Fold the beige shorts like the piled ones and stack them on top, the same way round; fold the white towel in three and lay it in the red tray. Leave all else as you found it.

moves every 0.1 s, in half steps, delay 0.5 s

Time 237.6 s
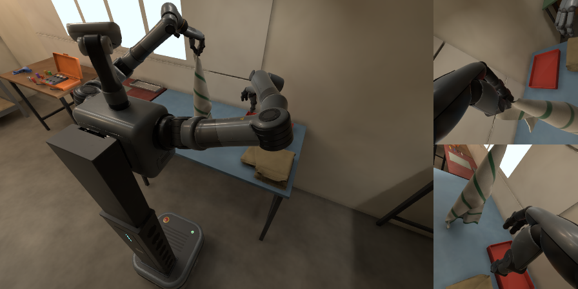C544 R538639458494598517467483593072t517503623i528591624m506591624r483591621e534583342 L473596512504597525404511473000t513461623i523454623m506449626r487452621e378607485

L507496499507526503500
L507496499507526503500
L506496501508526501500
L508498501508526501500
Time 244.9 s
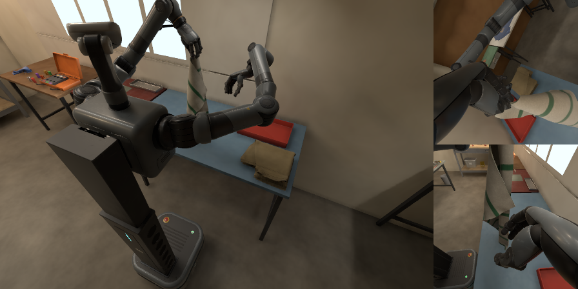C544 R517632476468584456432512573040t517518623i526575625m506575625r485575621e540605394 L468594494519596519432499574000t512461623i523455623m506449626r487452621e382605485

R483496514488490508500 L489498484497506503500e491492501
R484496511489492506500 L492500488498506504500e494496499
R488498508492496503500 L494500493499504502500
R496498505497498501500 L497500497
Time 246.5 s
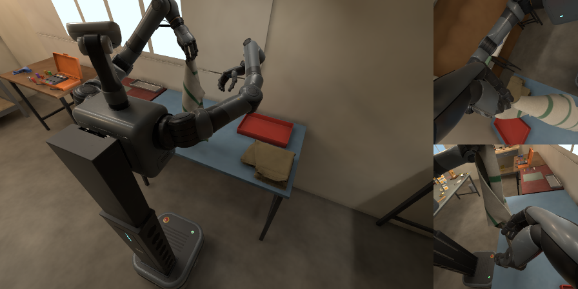C544 R510630482467570436421517560040t517518623i526575625m506575625r485575621e529605415 L464594487517598513440500580000t512461623i523455623m506449626r487452621e379603485

hold
hold
hold
hold
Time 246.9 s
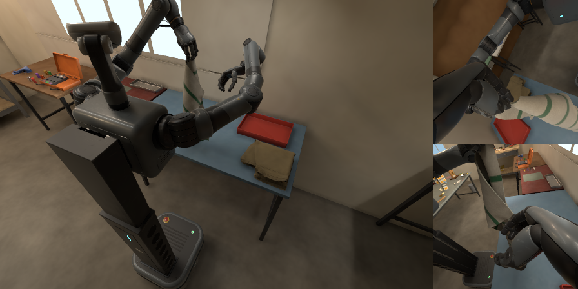C544 R510630482467570436421517560040t517518623i526575625m506575625r485575621e529605415 L464594487517598513440500580000t512461623i523455623m506449626r487452621e379603485

hold
hold
hold
hold
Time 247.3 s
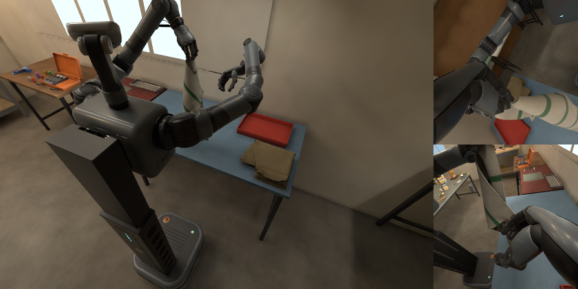C544 R510630482467570436421517560040t517518623i526575625m506575625r485575621e529605415 L464594487517598513440500580000t512461623i523455623m506449626r487452621e379603485

hold
hold
hold
hold
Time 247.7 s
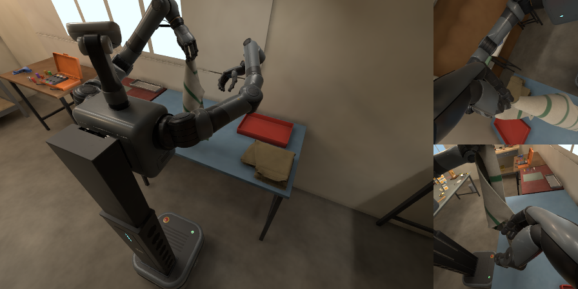C544 R510630482467570436421517560040t517518623i526575625m506575625r485575621e529605415 L464594487517598513440500580000t512461623i523455623m506449626r487452621e379603485

hold
hold
hold
hold
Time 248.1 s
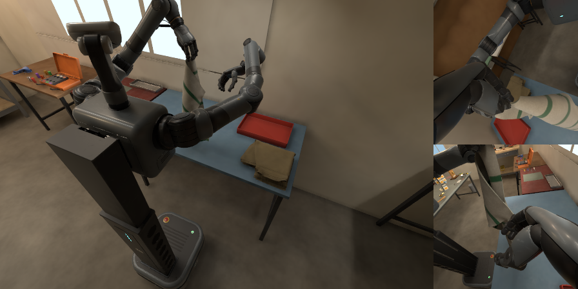C544 R510630482467570436421517560040t517518623i526575625m506575625r485575621e529605415 L464594487517598513440500580000t512461623i523455623m506449626r487452621e379603485

hold
hold
hold
hold
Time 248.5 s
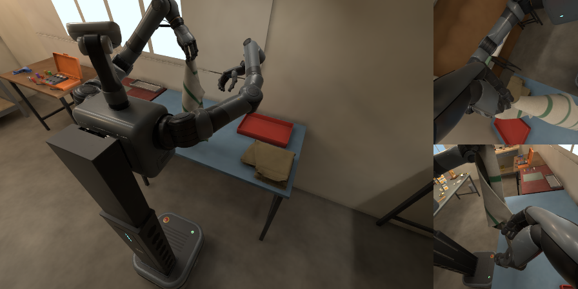C544 R510630482467570436421517560040t517518623i526575625m506575625r485575621e529605415 L464594487517598513440500580000t512461623i523455623m506449626r487452621e379603485

hold
hold
hold
hold
hold
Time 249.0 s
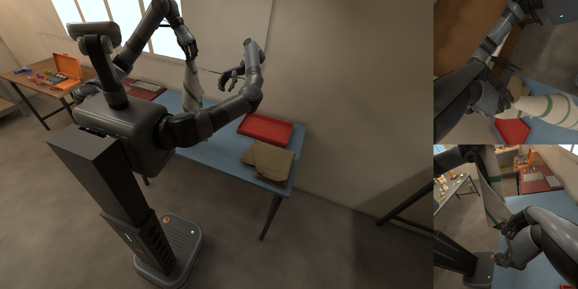C544 R510630482467570436421517560040t517518623i526575625m506575625r485575621e529605415 L464594487517598513440500580000t512461623i523455623m506449626r487452621e379603485

hold
hold
hold
hold
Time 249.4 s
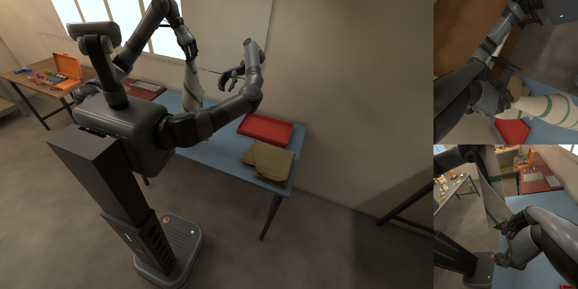C544 R510630482467570436421517560040t517518623i526575625m506575625r485575621e529605415 L464594487517598513440500580000t512461623i523455623m506449626r487452621e379603485

hold
hold
hold
hold
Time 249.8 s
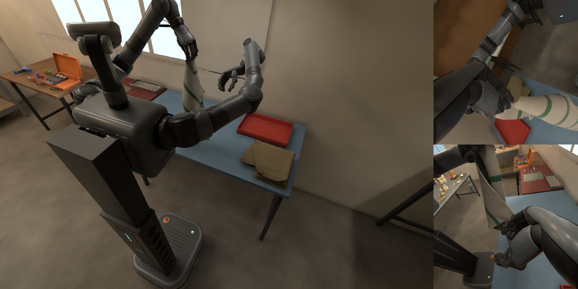C544 R510630482467570436421517560040t517518623i526575625m506575625r485575621e529605415 L464594487517598513440500580000t512461623i523455623m506449626r487452621e379603485

hold
hold
hold
hold
hold
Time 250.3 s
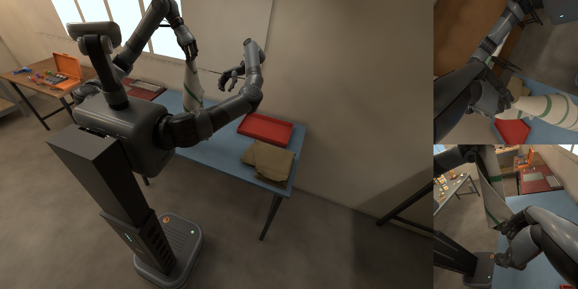C544 R510630482467570436421517560040t517518623i526575625m506575625r485575621e529605415 L464594487517598513440500580000t512461623i523455623m506449626r487452621e379603485

hold
hold
hold
hold
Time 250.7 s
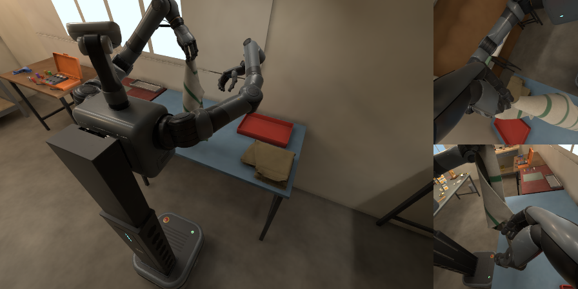C544 R510630482467570436421517560040t517518623i526575625m506575625r485575621e529605415 L464594487517598513440500580000t512461623i523455623m506449626r487452621e379603485

hold
hold
hold
hold
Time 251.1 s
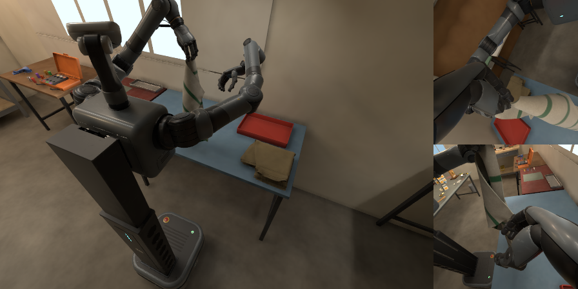C544 R510630482467570436421517560040t517518623i526575625m506575625r485575621e529605415 L464594487517598513440500580000t512461623i523455623m506449626r487452621e379603485

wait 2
R494500504t500503500i500497500m500497500r500497500
R485498509503500499500t500504500i500498500m500499500
R476498516507498499500t501512498i500494499m500497499
R471498518510498498500t500501500i500499500m500499500
R468498519511498496500t501507499i500495500m500497500
R468500519511498496500t500496501i500501501m500499501
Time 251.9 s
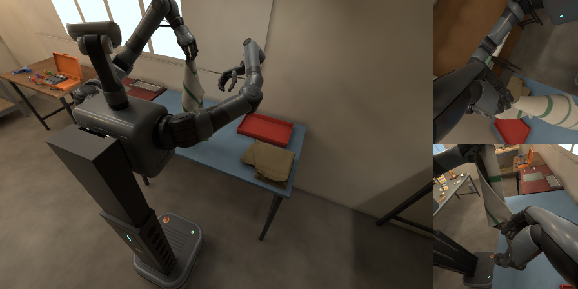C544 R510630482467570436421517560040t517518623i526575625m506575625r485575621e529605415 L464594487517598513440500580000t512461623i523455623m506449626r487452621e379603485

R467500521510498498500
R467498521510498498500
R468498519511498496500i500501500e494494504
R468498519512498497500e496490505
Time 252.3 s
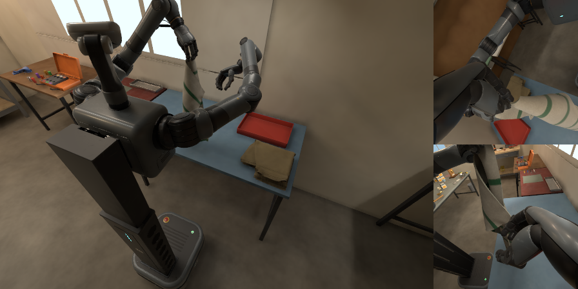C544 R505630485468573439421515560029t517526623i526570624m506572624r485572621e528605416 L464594487517598513440500580000t512461623i523455623m506449626r487452621e379603485

R466500518510500498500
R466502518505500498500
R469504517503500499500
R468506519
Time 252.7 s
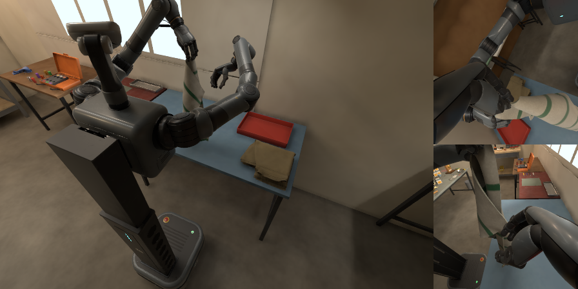C544 R498630490471578444420513559032t517523623i526571625m506571625r485572621e526605418 L464594487517598513440500580000t512461623i523455623m506449626r487452621e379603485

R468510519
R471510518
R476510511
R483508508
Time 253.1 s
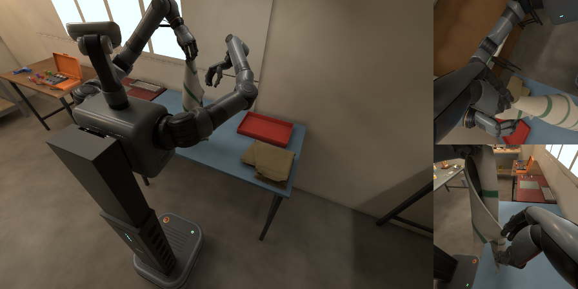C544 R491630495473582449420511559033t517522624i526571625m506571625r485572621e525604420 L464594487517598513440500580000t512461623i523455623m506449626r487452621e379603485

R492506503
hold
hold
hold
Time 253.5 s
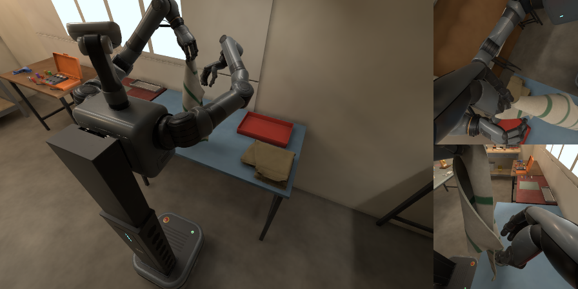C544 R484632499473582450420510559033t517522624i526571625m506571625r485572621e521605424 L464594487517598513440500580000t512461623i523455623m506449626r487452621e379603485

hold
hold
hold
hold
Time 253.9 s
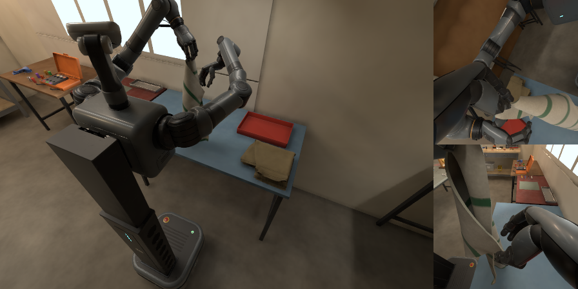C544 R482633500473582450420510559033t517522624i526571625m506571625r485572621e520606425 L464594487517598513440500580000t512461623i523455623m506449626r487452621e379603485

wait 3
R498502499
R498508499
R499514497
R498516495
R498518495
R498518495
R498518495
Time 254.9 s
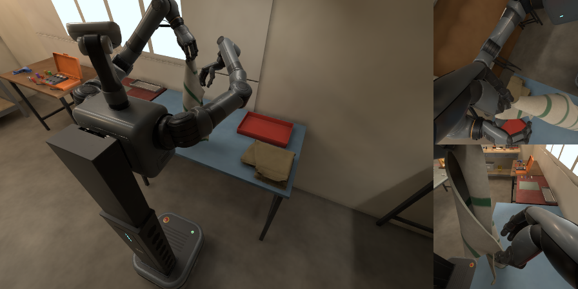C544 R482634500473582450420510559033t517522624i526571625m506571625r485572621e520606425 L464594487517598513440500580000t512461623i523455623m506449626r487452621e379603485

R498518495
R498518495
R498516495
R505508493
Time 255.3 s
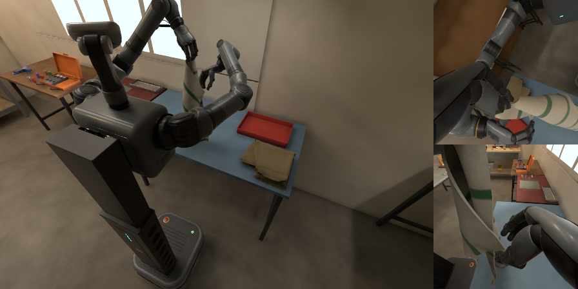C544 R481638499473582450420510559033t517522624i526571625m506571625r485572621e521608424 L464594487517598513440500580000t512461623i523455623m506449626r487452621e379603485

R511502490e511492490
R514498487e511494490
R516496487e512496488
R516498489e512498488
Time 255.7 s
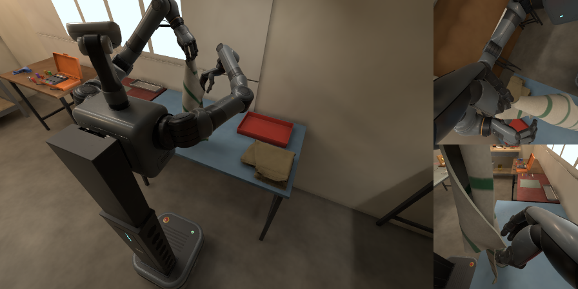C544 R481642498473582450420510559033t517522624i526571625m506571625r485572621e522610422 L464594487517598513440500580000t512461623i523455623m506449626r487452621e379603485

R514498488e512500488
R511500485
R510498482
R506500481
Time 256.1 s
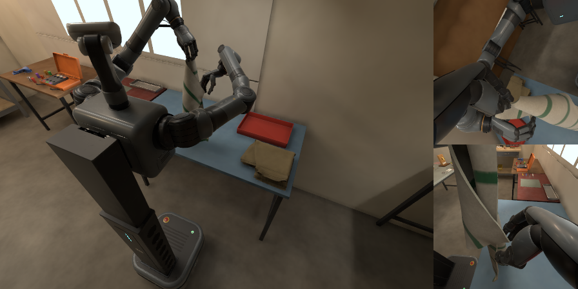C544 R483642496473582450420510559033t517522624i526571625m506571625r485572621e524610420 L464594487517598513440500580000t512461623i523455623m506449626r487452621e379603485

R503500482
R502500486
R500500489 L500500500
hold
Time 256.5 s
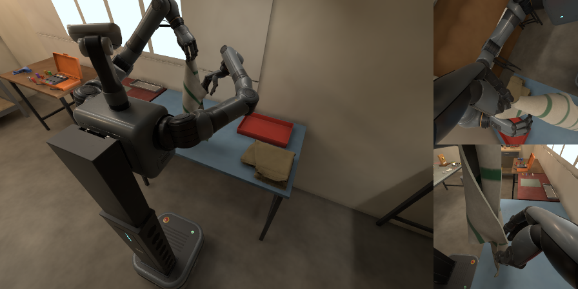C544 R486642493473582450420510559033t517522624i526571625m506571625r485572621e527610418 L464594487517598513440500580000t512461623i523455623m506449626r487452621e379603485

hold
hold
hold
hold
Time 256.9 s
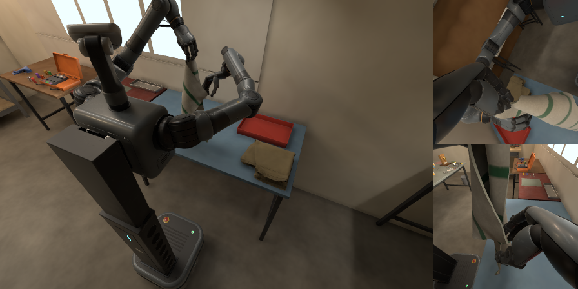C544 R487642489473582450420510559033t517522624i526571625m506571625r485572621e529610414 L464594487517598513440500580000t512461623i523455623m506449626r487452621e379603485

hold
hold
hold
hold
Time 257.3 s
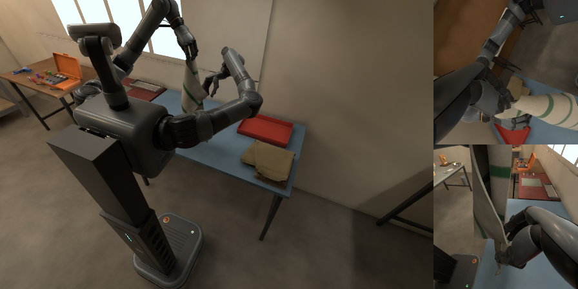C544 R487642489473582450420510559033t517522624i526571625m506571625r485572621e530610414 L464594487517598513440500580000t512461623i523455623m506449626r487452621e379603485

hold
hold
hold
hold
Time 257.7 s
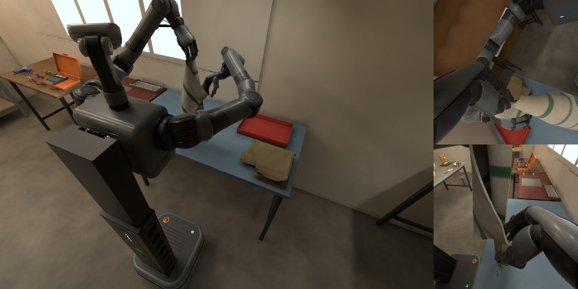C544 R487642489473582450420510559033t517522624i526571625m506571625r485572621e530610414 L464594487517598513440500580000t512461623i523455623m506449626r487452621e379603485

R498500504
R496500509
R493500512
R491500516501500498500
R490498518
R488498517
R486500513
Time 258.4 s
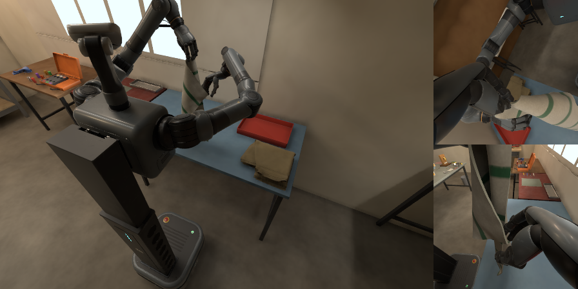C544 R487642490473582450420510559033t517522624i526571625m506571625r485572621e530610414 L464594487517598513440500580000t512461623i523455623m506449626r487452621e379603485

R484500511
R484500511
R484502511
R483502510
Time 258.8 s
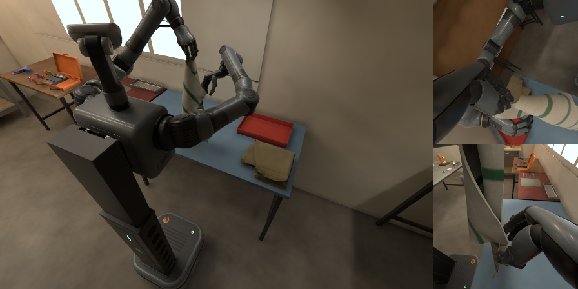C544 R485642493474583450420511559033t517522624i526571625m506571625r485572621e527610417 L464594487517598513440500580000t512461623i523455623m506449626r487452621e379603485

R484504506
R489504500
R493504495
hold
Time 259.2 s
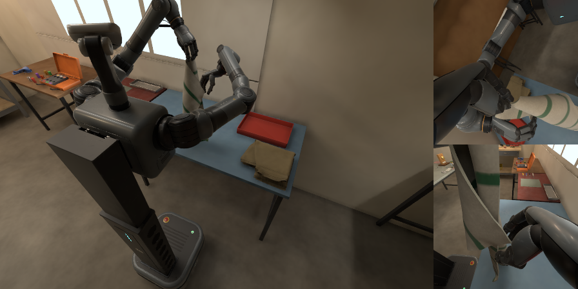C544 R482642496474583450420511559033t517522624i526571625m506571625r485572621e524610420 L464594487517598513440500580000t512461623i523455623m506449626r487452621e379603485

R500500496
hold
hold
hold
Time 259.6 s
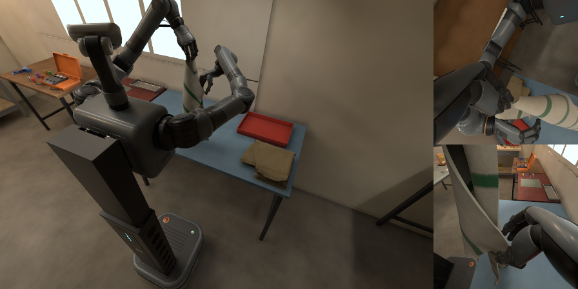C544 R479643497474583450420511559033t517522624i526571625m506571625r485572621e523611422 L464594487517598513440500580000t512461623i523455623m506449626r487452621e379603485

hold
hold
hold
hold
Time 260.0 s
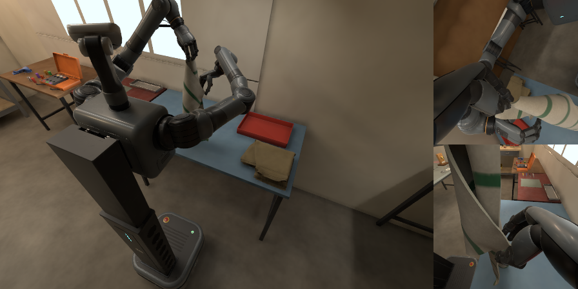C544 R479643496474583450420511559033t517522624i526571625m506571625r485572621e524611421 L464594487517598513440500580000t512461623i523455623m506449626r487452621e379603485

hold
hold
Rt500505500i499494500m500494500r500496500
hold
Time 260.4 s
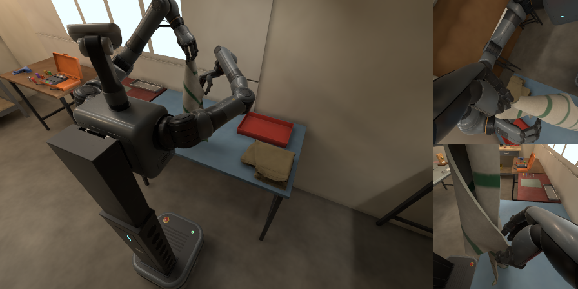C544 R479643496474583450420511559033t517522624i526571625m506571625r485572621e524611421 L464594487517598513440500580000t512461623i523455623m506449626r487452621e379603485

R501500498i499494500m500494500r500495500
Rt500504500i499494500m500494500r500496500
R502502496t500504500i499494500m500494500r500496500
Ri499494500m500494500r500496500
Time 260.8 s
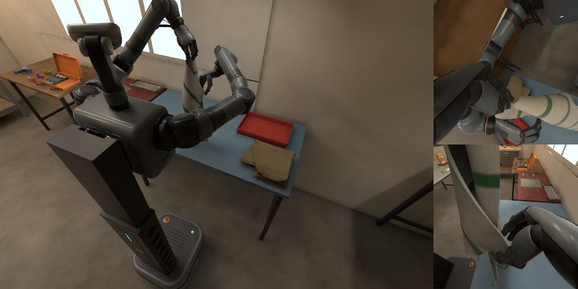C544 R479643496474583450420511559032t517523624i526571625m506571625r485572621e524611421 L464594487517598513440500580000t512461623i523455623m506449626r487452621e379603485

Rt500504500i499493499m500494499r500496500
Rt499504500i499493499m500494499r500496500
Rt499504500i499494500m500494500r500496500
Rt500505500i500496500m500495500r500496500
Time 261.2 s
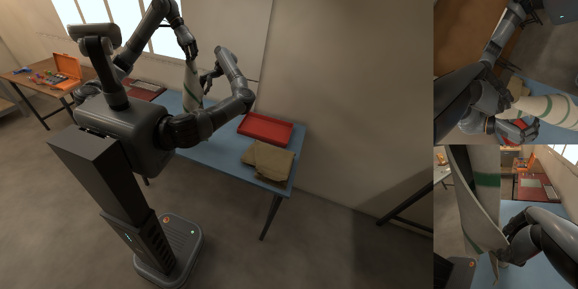C544 R479643496474583450420511559019t517528624i525563625m506563625r486566621e524611421 L464594487517598513440500580000t512461623i523455623m506449626r487452621e379603485

Rt500505500i500495500m500495500r500495500
Rt500505500i499494499m500494500r500495500
Rt500507500r500495500
Rt500505499i500496499m500499499r501494500
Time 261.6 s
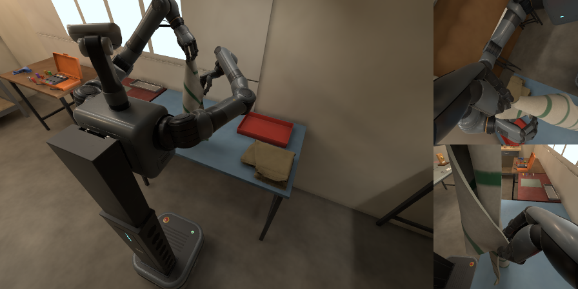C544 R479644496474583450420511559006t517533624i524555624m506556624r486562621e524611421 L464594487517598513440500580000t512461623i523455623m506449626r487452621e379603485

Rt502517494i499489496m500495497r501492500
Rt503529489i499482493m500491495
Rt505536484i498478490m500488494
hold
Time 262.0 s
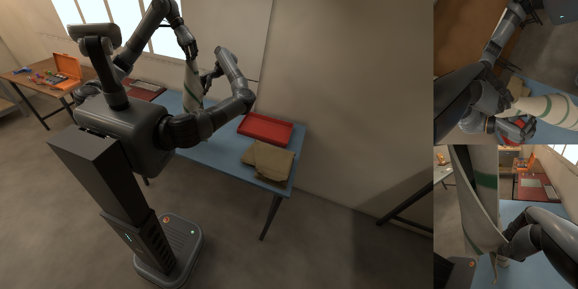C544 R479644496474583450420511559002t516534625i524553626m506551625r487556621e524611421 L464594487517598513440500580000t512461623i523455623m506449626r487452621e379603485

hold
hold
hold
hold
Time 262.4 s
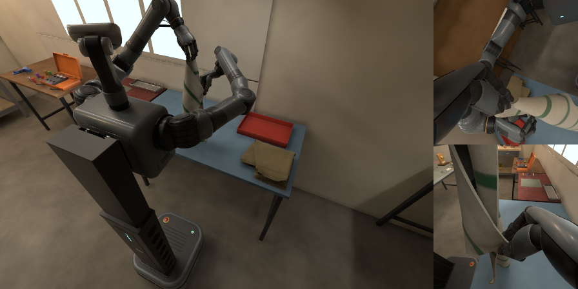C544 R479644496474583450420511559000t516535625i524552625m506550625r487548621e524611421 L464594487517598513440500580000t512461623i523455623m506449626r487452621e379603485

hold
hold
hold
hold
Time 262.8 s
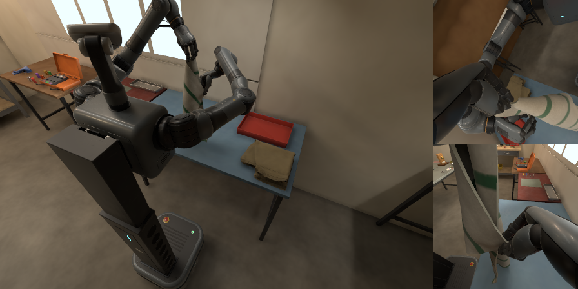C544 R479644496474583450420511559000t516536625i524552625m506550625r487547621e524611421 L464594487517598513440500580000t512461623i523455623m506449626r487452621e379603485

hold
hold
hold
hold
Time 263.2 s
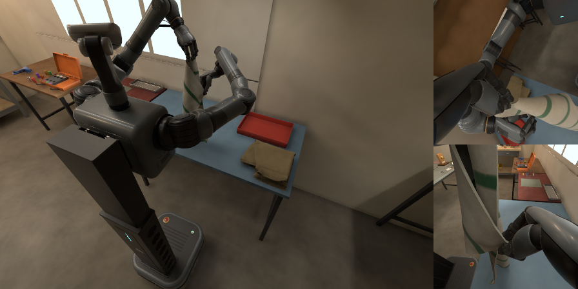C544 R479644496474583450420511559000t516536625i524552625m506550625r487547621e524611421 L464594487517598513440500580000t512461623i523455623m506449626r487452621e379603485

hold
hold
hold
hold
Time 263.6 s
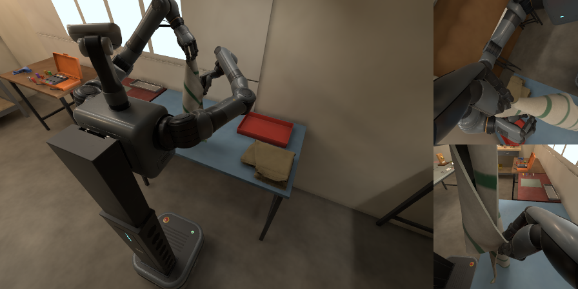C544 R479644496474583450420511559000t516536625i524552625m506550625r487547621e524611421 L464594487517598513440500580000t512461623i523455623m506449626r487452621e379603485

hold
hold
hold
hold
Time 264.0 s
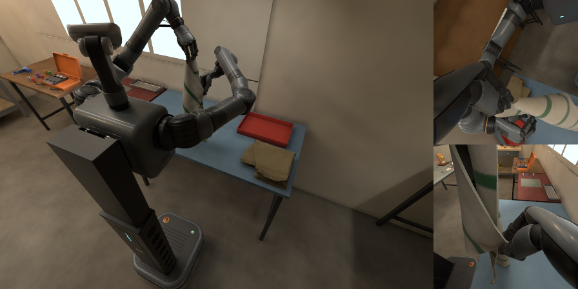C544 R479644496474583450420511559000t516536625i524552625m506550625r487547621e524611421 L464594487517598513440500580000t512461623i523455623m506449626r487452621e379603485

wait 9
R505498498503502499500 L497498501498496499500
R511496494505508498500 L494498504498488499500
R518492493506514496500 L493500506497480497500
R522488490508516492500 L492498508498476495500
R523486488508516492500 L490498509497474497500
R523486488509518493500e531482459 L490498509495472496500
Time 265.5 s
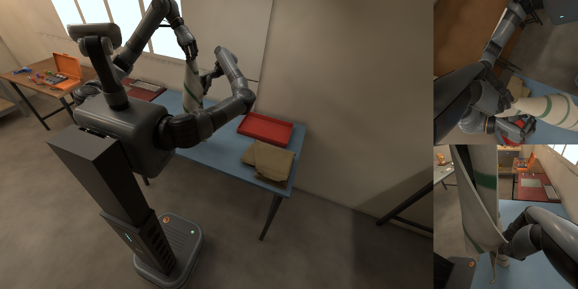C544 R479644496474583450420511560000t515536625i524552625m506550625r487547621e524611421 L464594487517598513440500580000t512461623i523455623m506449626r487452621e379603485

R522486490509518493500 L489498510495472496500
R520484489508518492500 L490500509495472496500
R518484488507518494500 L490500509498472495500
R518482488509516493500 L489498510498474495500
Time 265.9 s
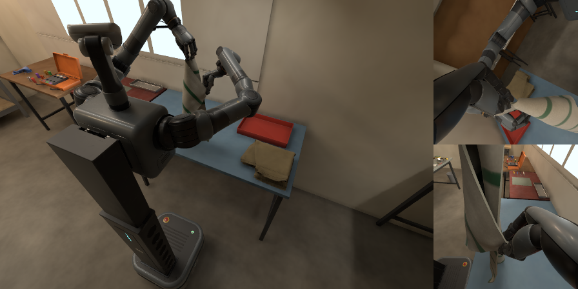C544 R483642495473586458427511568000t515536625i524552625m506550625r487547621e529610415 L462594489517598514428503569000t512461623i523455623m506449626r487452621e375605485

R518480488509516493500 L490498509495474496500
R517478490508518492500 L490500509495472496500
R516476489507518494500 L491500511497472497500
R516474489509518493500 L489498510497472497500
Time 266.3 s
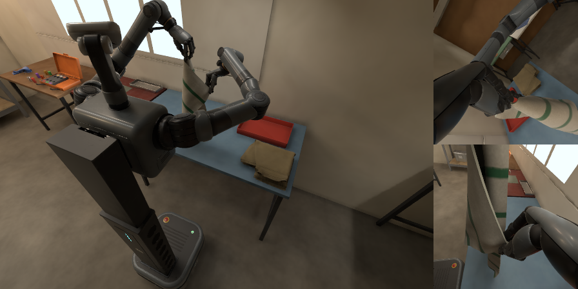C544 R488639493472590467438510578000t515536624i524552625m506550625r487547621e535607406 L460594491517598514415508552000t512461623i523455623m506449626r487452621e368607485

R514476488509518493500 L490498509495472496500
R511474490508518492500 L490498509496472494500
R511472490508518492500 L490500509498472495500
R511472490508518492500 L491500511497472497500m500513493e476496496
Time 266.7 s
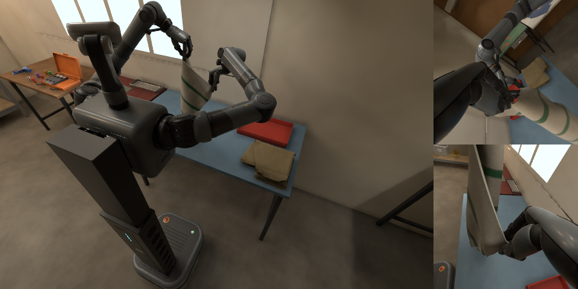C544 R492634491474594477450507586000t515536624i524552625m506550625r487547621e539604398 L458594494518597515406512533000t512461623i523455623m506449626r487452621e363608485

R508472491509516493500 L492500509495474496500e480492496
R508470491509516495500 L490498509495474496500
R506470492507518494500 L490498509497472497500
R503468493508518492500 L492498509497472497500
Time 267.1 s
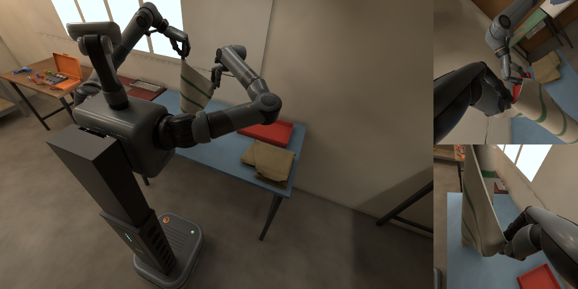C544 R495629489476596487462504593000t515536624i524552625m506550625r487547621e541600390 L456594496518597516402516512000t512461623i523455623m506449626r487452621e357609484

R501468492508518492500 L489500510497472497500
R501468492509518493500 L489500510498472495500
R501468494509518493500 L492500509496472494500
R501466494508518492500 L492498509495472496500
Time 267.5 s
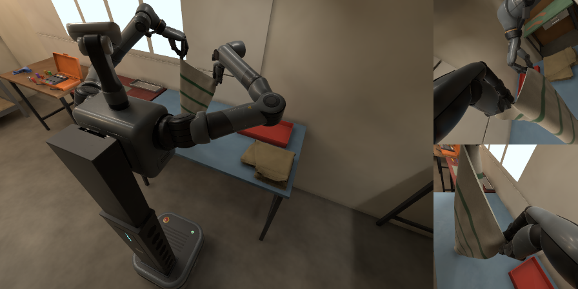C544 R497622487480598496475499597000t514536624i524552625m506550625r487547621e542596384 L454594498517597516402519491000t512461623i523455623m506449626r487452621e353608483

R499464493508516492500e496480489 L492498509497472497500
R499464493508516492500 L489500510497474497500
R496464494509518493500 L489500510497474497500
R493464495509518493500 L490498509495472496500
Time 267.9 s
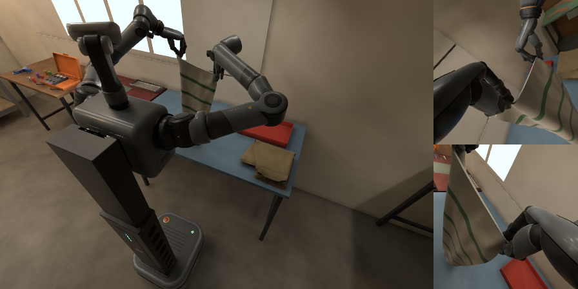C544 R498615486485599505489493599000t514536624i524552625m506550626r487547621e542593379 L452594501517597518407522470000t512461623i523455623m506449626r487452621e349608482

R491464496508518492500 L492498509495472496500
R490464498508518492500 L492500509497472497500
R488464497508518492500 L492500509497472497500
R488464497508516492500 L492500509497474497500
